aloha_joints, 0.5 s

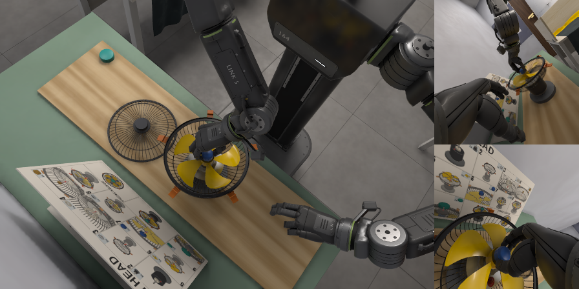R joints 122 -1 -128 106 88 -74 141, 468 -7 176, 0 1 -100, 76 -65 -1, 22, tips 13 22 104, 20 57 105, 5 56 105, -8 36 47, -18 35 43. L joints 90 79 -99 109 141 -42 -69, 467 237 212, 14 -36 -92, -32 86 -39, 70, tips 13 2 105, 20 -80 105, 5 -80 106, -8 -34 55, -18 -33 50. Torso joints 730. Base. Camera 721 147 947, -34 -18 -92, -66 74 10
[1.571, 1.374, -1.735, 1.897, 2.464, -0.735, -1.197, 0.86, 0.013, 0.002, 0.105, 0.020, -0.080, 0.105, 0.005, -0.080, 0.106, -0.008, -0.034, 0.055, -0.018, -0.033, 0.050, 2.129, -0.020, -2.241, 1.854, 1.538, -1.294, 2.462, 0.28, 0.013, 0.022, 0.104, 0.020, 0.057, 0.105, 0.005, 0.056, 0.105, -0.008, 0.036, 0.047, -0.018, 0.035, 0.043, 0.730, 0.000, 0.000, 0.000]

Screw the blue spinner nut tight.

[1.570, 1.376, -1.734, 1.898, 2.465, -0.735, -1.198, 0.86, 0.013, 0.001, 0.105, 0.020, -0.080, 0.105, 0.005, -0.080, 0.106, -0.008, -0.034, 0.055, -0.017, -0.033, 0.049, 2.133, -0.014, -2.242, 1.867, 1.517, -1.284, 2.442, 0.34, 0.013, 0.018, 0.104, 0.020, 0.060, 0.105, 0.005, 0.059, 0.105, -0.008, 0.036, 0.047, -0.018, 0.035, 0.043, 0.730, 0.000, 0.000, 0.000]
